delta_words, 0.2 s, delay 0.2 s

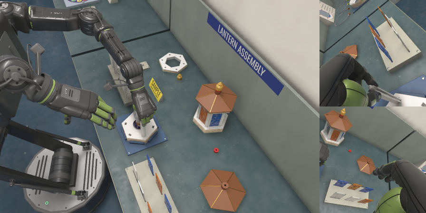R -186 530 362, 0 100 0, 100 0 10, 96, tips 15 -12 123, 21 106 124, 4 106 125, -13 107 122, -28 104 102. L -70 820 545, 1 100 -4, -47 3 88, 0, tips 15 -39 123, 16 -57 125, 7 -45 63, -10 -43 56, -22 -42 50. Base. Camera 1731, 0 80 61, 100 0 0

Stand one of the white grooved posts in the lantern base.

R right 2 down 1 L left 1 away 2 tipaway 1t500503500i500498500m500500500r500500500l500500500 B500500500
